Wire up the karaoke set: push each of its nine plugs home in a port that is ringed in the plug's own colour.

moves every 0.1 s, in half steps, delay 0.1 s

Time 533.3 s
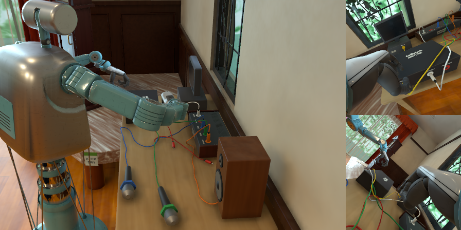C527 R492673605485576563482436574000t521544580i518546624m506544574e483627496 L432685687519593470402515485014t517473607i517432608m507457574e330656683

L529486472518546476500
L528488474520544476500
L525488475520542476500
L521490477516538479500
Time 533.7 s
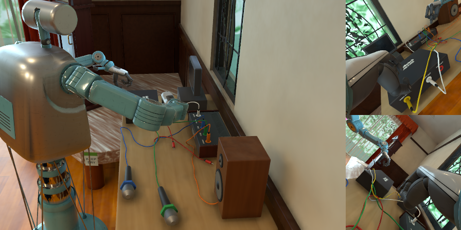C527 R492673605485576563482436574000t521544580i518546624m506544574e483627496 L437682683525593475406530514014t517473607i517432608m507457574e334657683

L519492481514532483500
L520492484508522489500
L517494486506512494500
hold
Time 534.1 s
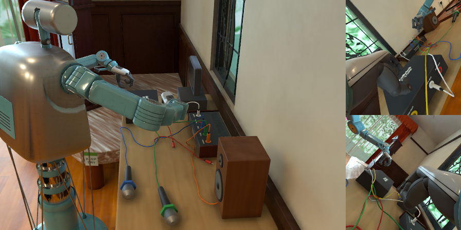C527 R492673605485576563482436574000t521544580i518546624m506544574e483627496 L441681679531592477414538535014t517473607i517432608m507457574e340658681

hold
L500498500
hold
L500500500
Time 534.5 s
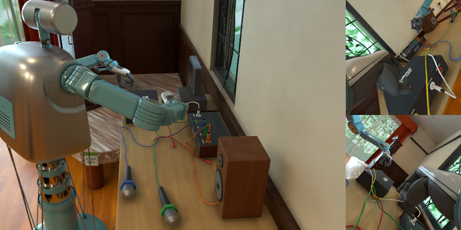C527 R492673605485576563482436574000t521544580i518546624m506544574e483627496 L442680678531592477415538536014t517473607i517432608m507457574e341658681

hold
L498500499
hold
L499500497
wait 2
